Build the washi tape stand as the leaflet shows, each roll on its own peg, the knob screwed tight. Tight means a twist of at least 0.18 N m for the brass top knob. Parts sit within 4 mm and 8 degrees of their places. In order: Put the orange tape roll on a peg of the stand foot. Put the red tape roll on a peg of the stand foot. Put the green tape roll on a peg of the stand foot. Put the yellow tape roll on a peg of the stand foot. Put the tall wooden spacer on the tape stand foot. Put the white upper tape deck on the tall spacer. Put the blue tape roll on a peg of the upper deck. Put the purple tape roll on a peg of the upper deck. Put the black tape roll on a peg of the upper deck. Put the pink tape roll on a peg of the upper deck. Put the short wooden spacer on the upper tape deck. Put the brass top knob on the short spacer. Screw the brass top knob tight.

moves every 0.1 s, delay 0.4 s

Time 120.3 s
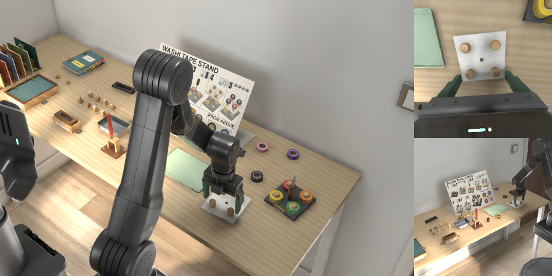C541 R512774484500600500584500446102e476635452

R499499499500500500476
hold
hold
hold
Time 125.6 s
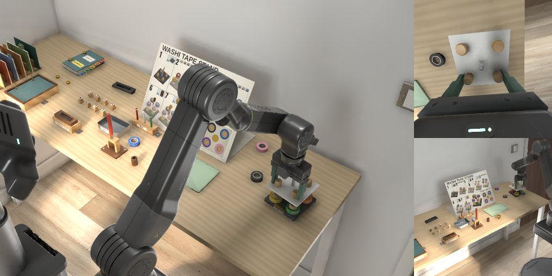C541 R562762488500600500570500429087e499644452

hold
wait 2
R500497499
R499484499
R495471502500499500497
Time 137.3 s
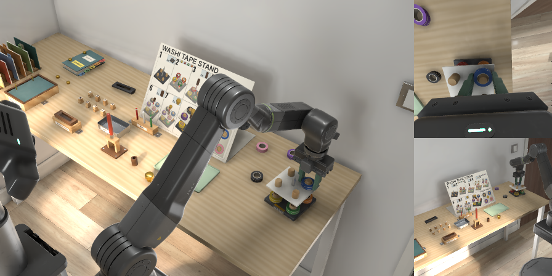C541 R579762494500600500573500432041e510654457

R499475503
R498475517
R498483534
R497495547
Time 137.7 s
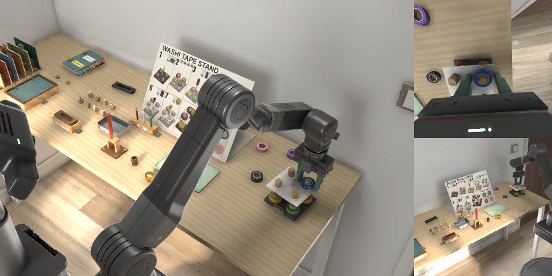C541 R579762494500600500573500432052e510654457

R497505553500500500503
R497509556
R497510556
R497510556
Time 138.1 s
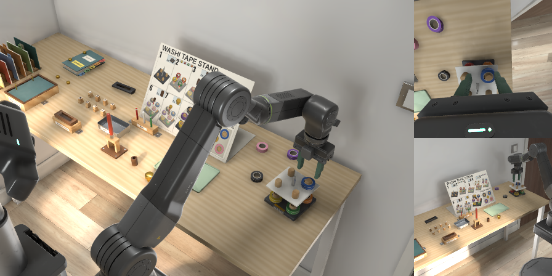C541 R579753502500600500573500432052e508653459

R497512554
R497520545
R498529532
R499530517
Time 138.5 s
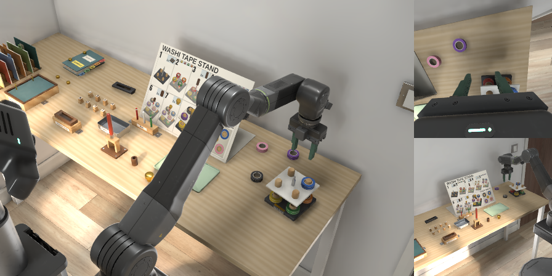C541 R579756526500600499573500432055e509666472

R499525505
R499514499
hold
hold
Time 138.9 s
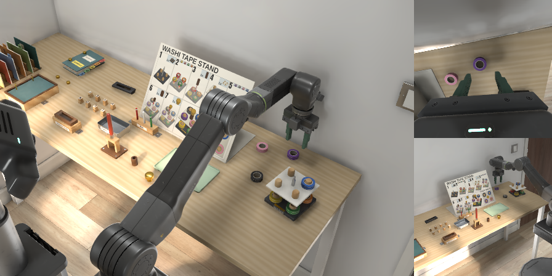C541 R578765545500600499573500432055e511684485

hold
hold
hold
R500499499
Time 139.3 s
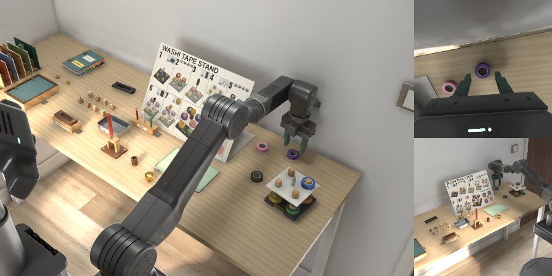C541 R578772547500600500573500432055e511688486

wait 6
R500508500
R500516501
R499520501
R499517500
R499510499
hold
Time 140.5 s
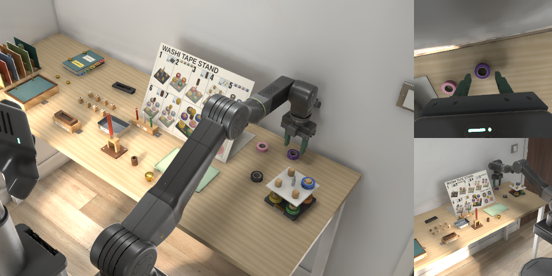C541 R578773547500600500573500432055e512689487

hold
R499499499500500500481
hold
hold
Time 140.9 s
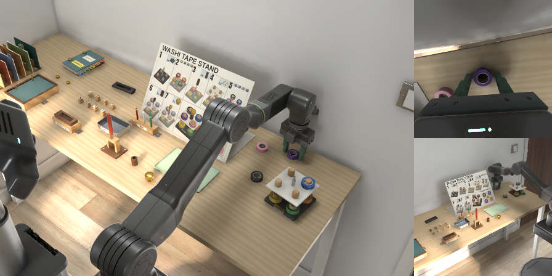C541 R578780547500600500573500432055e512693488

hold
hold
hold
hold
hold
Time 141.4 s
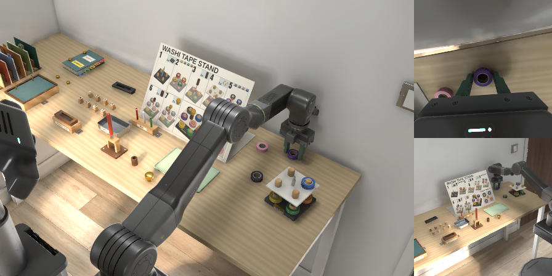C541 R578780547500600500573500432041e512693488

R500484499
R499468497
R496455490
R491453480
R486455467
R481463455
R478472446
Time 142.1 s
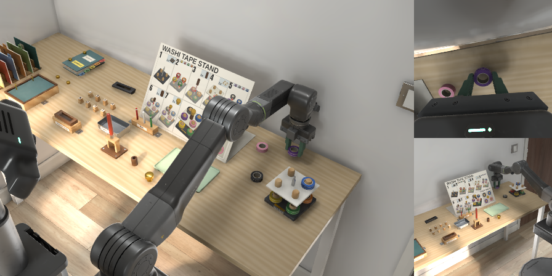C541 R578774547500600500573500432041e512689487

R476479443
R476482442
R476483442
R477486443
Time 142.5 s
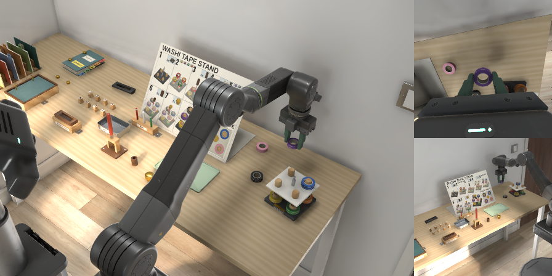C541 R572756534500600500573500432041e506667476

R479492448
R486507467
R494520486
R498518497
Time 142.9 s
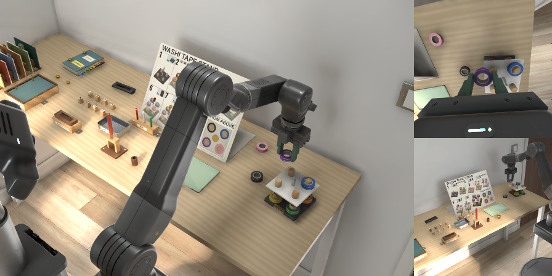C541 R562748509500600500573500432041e496646459

R499507500
hold
hold
hold
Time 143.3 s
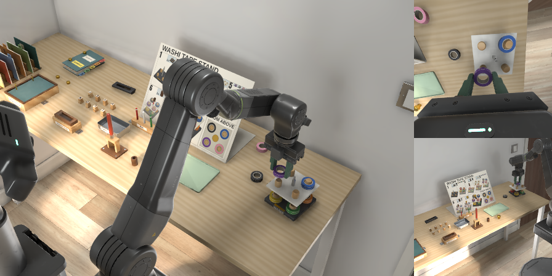C541 R556750494500600500573500432041e492640451

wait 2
R499505499
R499511499
R499514499
R500514500
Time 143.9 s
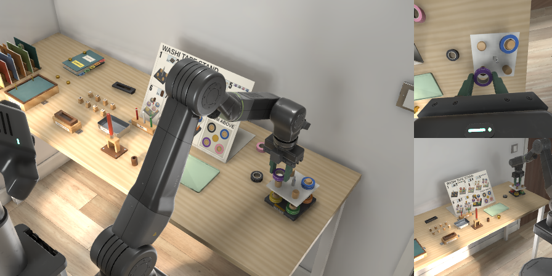C541 R556752494500600500573500432041e493641452

R499515500
R499514499
R499508499
hold
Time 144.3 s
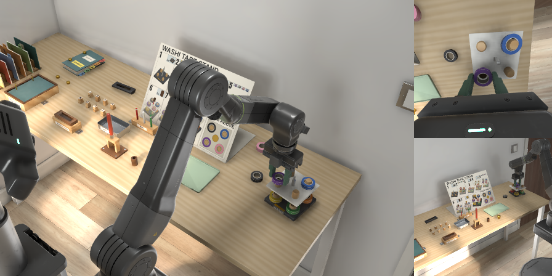C541 R556757494500600500573500432041e494642453

hold
hold
R499499500500501500511
hold
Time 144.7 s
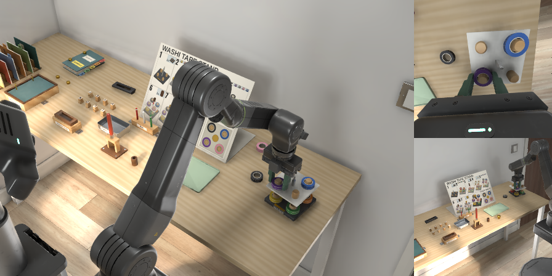C541 R556762494500600500573500432041e496644455

hold
hold
hold
hold
R500497499
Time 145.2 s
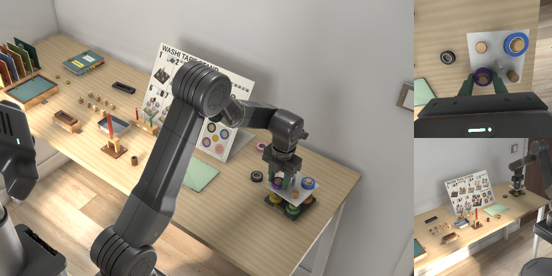C541 R556762494500600500572500431041e496644455

R499485499
R497472503501499500500
R488471520501495500500
R479481538500492500504
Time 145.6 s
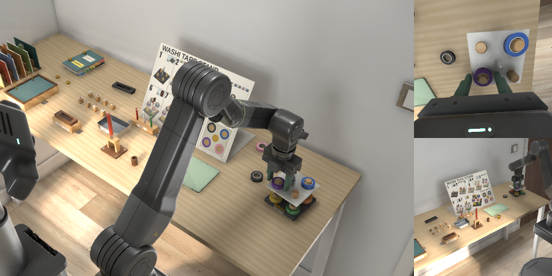C541 R556762494500600500572500431052e496644455

R474499548499489500500
R474514548500488500500
R481530535
R488540520501498500500
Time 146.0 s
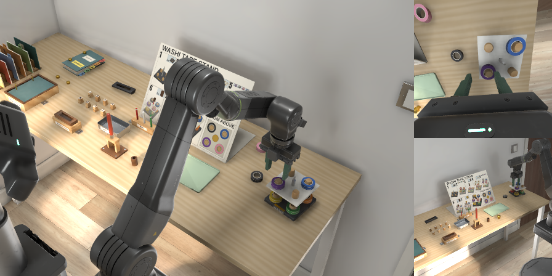C541 R553752500500600501576501435052e492641453

R495540509
R498532503
R499518499
hold
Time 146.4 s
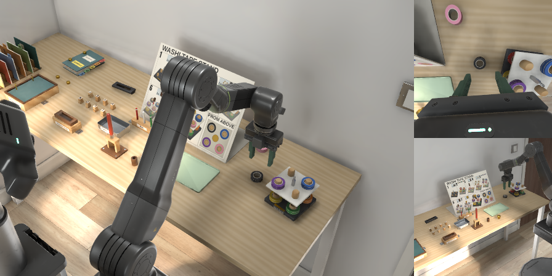C541 R544760518500600500583500444056e489646464

hold
hold
hold
hold
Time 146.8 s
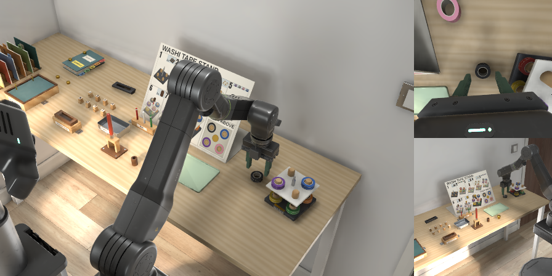C541 R543772519500600500583500445056e492652471

hold
R500508500
R500517501
R500520501499499500500
R500517500
R499510499
R499503499
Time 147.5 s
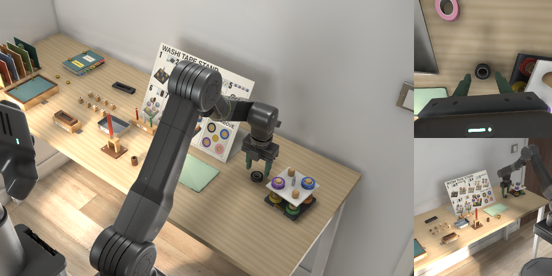C541 R543774519500600500583500444056e493653471

hold
R500499499501500500480
hold
hold
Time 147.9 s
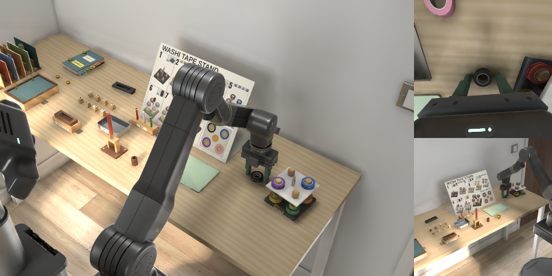C541 R543780520500600500584500445056e494657474

hold
hold
hold
hold
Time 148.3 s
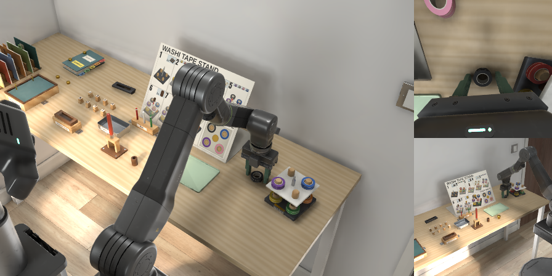C541 R543780520500600500584500445056e495657474

hold
R499488499
R500474499
R504461497
R508456494499499500500
R516455491499494500500
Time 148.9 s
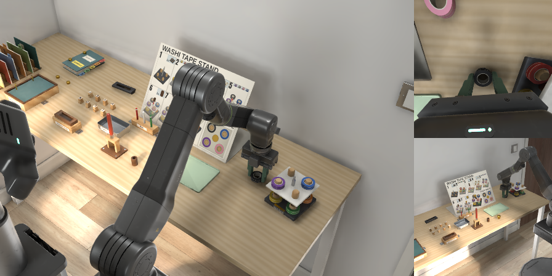C541 R543780520500600500584500445040e495657474

R523458487500487500500
R532463481500481500500
R538468478500479500500
R539477478500479500500
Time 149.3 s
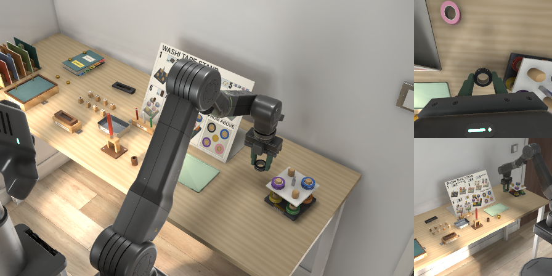C541 R546763518500600500585500447040e492650468

R534489480500482499500
R521505487500489499500
R507516495
R500514500
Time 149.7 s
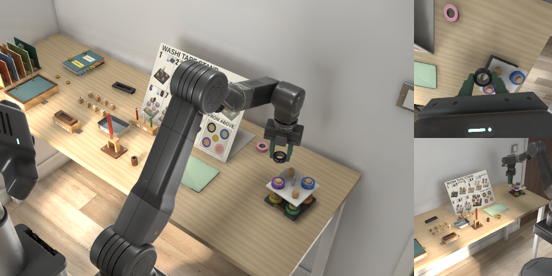C541 R560748510500600500596500472040e495646460

R498505500
R499499500500500500500
hold
hold
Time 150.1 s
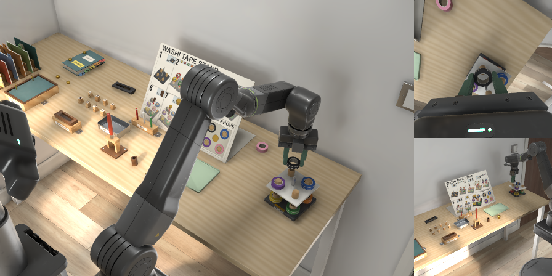C541 R568752506500600500599500485040e500649459

hold
hold
hold
hold
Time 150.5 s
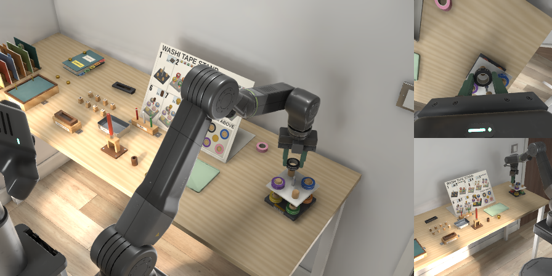C541 R568752506500600500599500485040e501649459

hold
R499505499
R498511499
R499515500
R499515500
R499515499
R499513499
R499508499
hold
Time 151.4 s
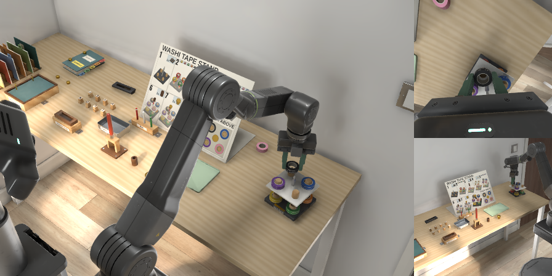C541 R568756506500600500599500485040e502650460

hold
R499499500
hold
hold
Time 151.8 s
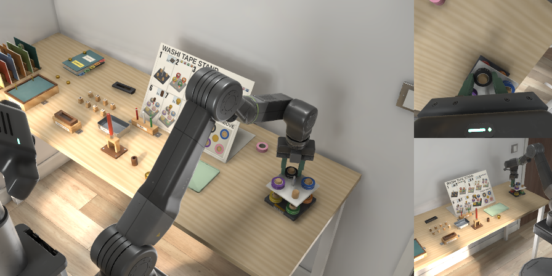C541 R568762506500600500599500485040e503653462

hold
R499499500
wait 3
R499499500500500500512
hold
hold
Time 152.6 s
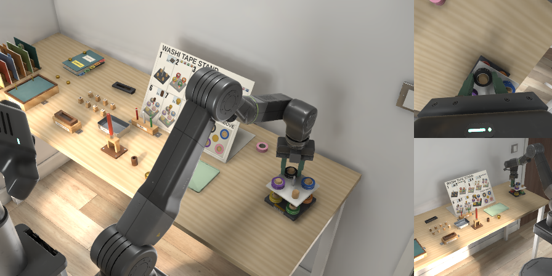C541 R568762506500600500599500485040e503653462

hold
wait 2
R500493499
R500480499
R503473509502500499500
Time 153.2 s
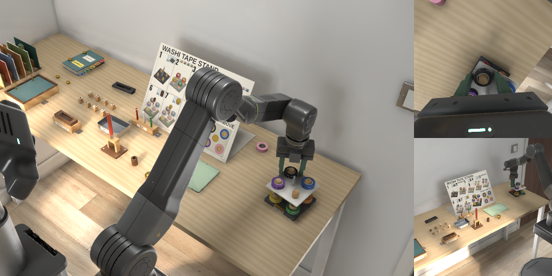C541 R567762506500600500599500485052e503653462

R510476525505500499500
R510488542509500499500
R502501553513500498500
R488508556514500498503
R476509554512500498500
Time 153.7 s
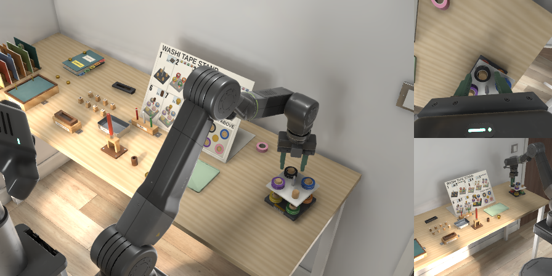C541 R568755508500600501599500485052e502651461

R468510550511500498500
R464510548511500498500
R466514543510500499500
R473523535509500499500
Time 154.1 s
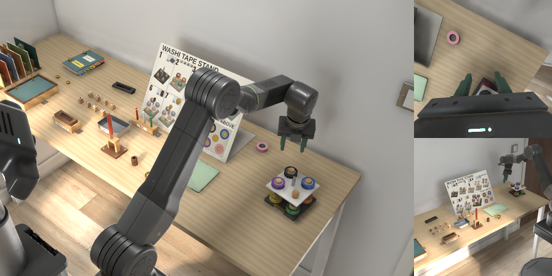C541 R569754529503598517599500485052e502655467

R482529522506500499500
R491529509503500500500
R498521501
hold
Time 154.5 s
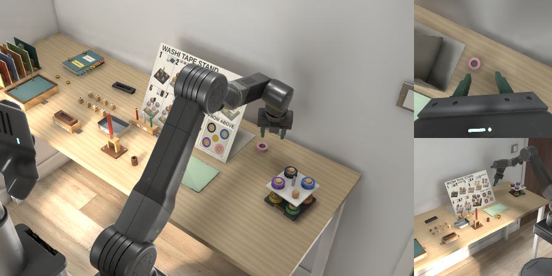C541 R555759550505595532599500485055e495657474

hold
hold
hold
hold
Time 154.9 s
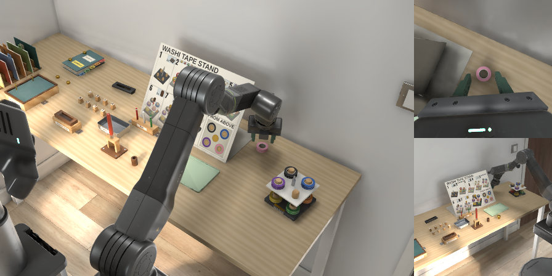C541 R551771556505593537599500485055e495662479

hold
R500500499
hold
R500499499
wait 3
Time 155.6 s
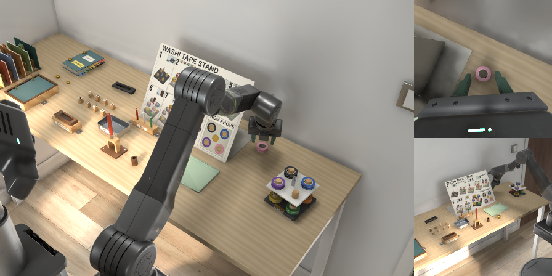C541 R551771556505593537599500485055e495662479

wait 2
R500508500
R500516501
R499520501
R499517500
R499510499
R500503499
hold
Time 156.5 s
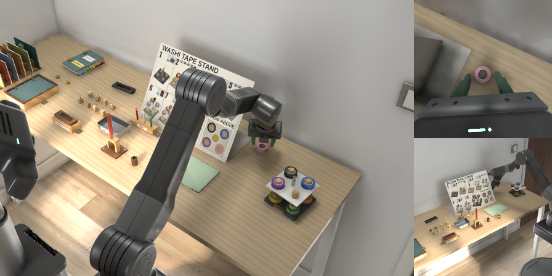C541 R551775556505593537599500485055e496664480

R500499499500500500481
hold
hold
hold
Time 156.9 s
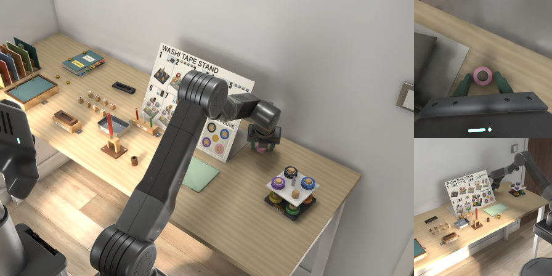C541 R551780556505593537599500485055e497667482

hold
hold
hold
hold
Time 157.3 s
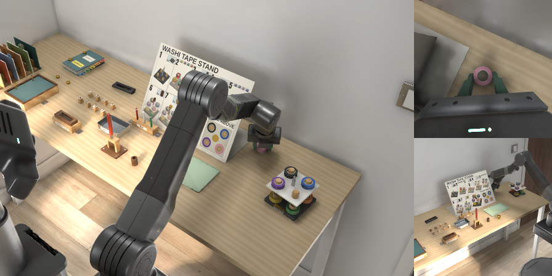C541 R551780556505593537599500485041e497667482

R499485499
R499470499
R499456499
R500451498
R501448494
R502450488
R505455476
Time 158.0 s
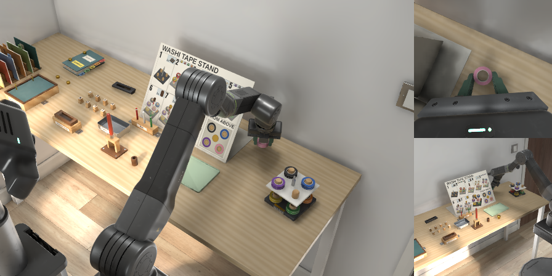C541 R551771556505593537599500485041e496664480

R508463464500501500500
R511475452500502500500
R513487444500502500500
R513496441500502500500
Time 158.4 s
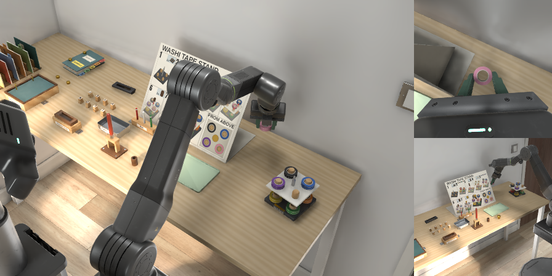C541 R552750552506593537599500485041e492654472

R513500440500502500500
R513502440500502500500
R513501440500502500500
R513501440499502500500
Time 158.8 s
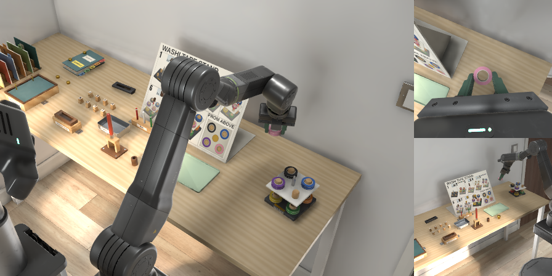C541 R557741531507593537599500483041e490643458

R513502441499502500500
R512506444499502500500
R511511451
R506519470500501500500
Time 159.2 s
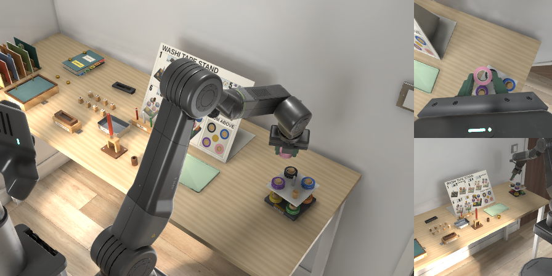C541 R562742505508592538598500480041e491637445

R502524488
R499516498
R499505500
hold
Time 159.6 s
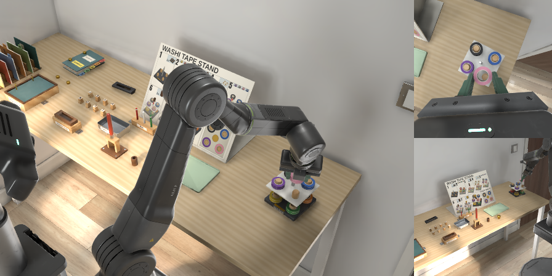C541 R567746483508593537597500478041e493634435

hold
hold
hold
R498499500
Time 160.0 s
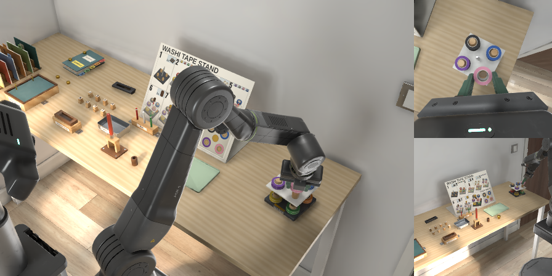C541 R568751482508593537597500477041e496636436

hold
hold
hold
R499499500
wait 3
R499505500
R499511500
R499515500
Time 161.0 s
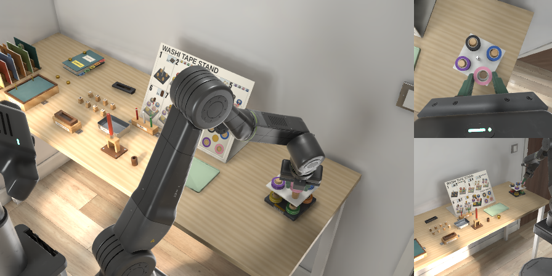C541 R568751482508593537597500477041e496636436

R499515499
R499514499500500499500
R499513499
R499508500
hold
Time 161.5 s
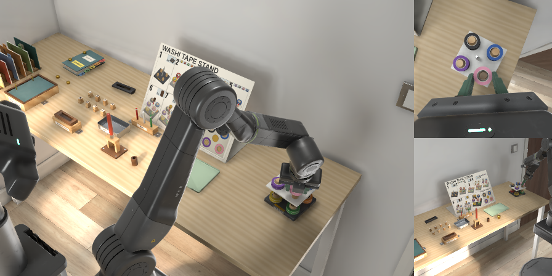C541 R567756482508593537597500477041e498637437

hold
hold
R499499500500500500511
hold
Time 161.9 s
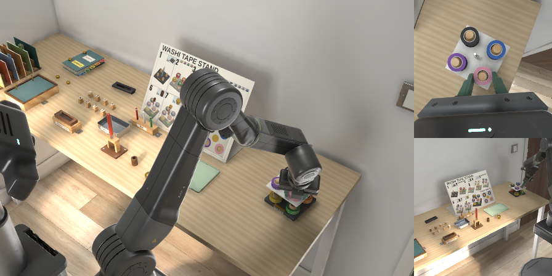C541 R568761482509593537597500477041e501639439

hold
hold
R499497499
R498485499
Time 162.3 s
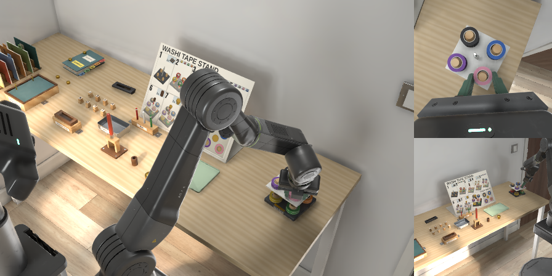C541 R568761482509593537597500477041e501639439

R495473501499500500500
R480473508498500500500
R463481515497500501497
R450491520496500501500
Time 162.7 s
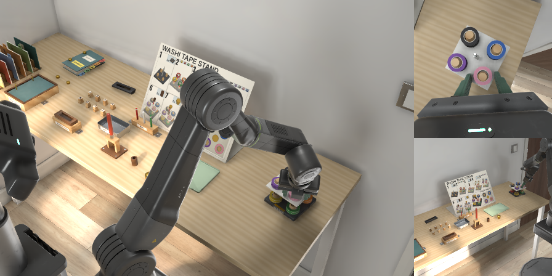C541 R568761482509593537597500477052e501639439

R445499522496500501496
R443504522495500501500
R443504522495500501500
R443504522496500501500
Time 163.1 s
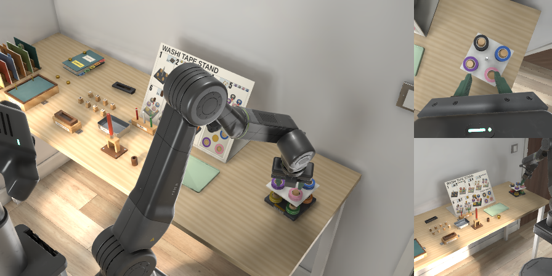C541 R560751486508594534597500477052e491634437

R443504523496500501500
R443504522496500502500
R444504522496500502496
R444504522496500502500
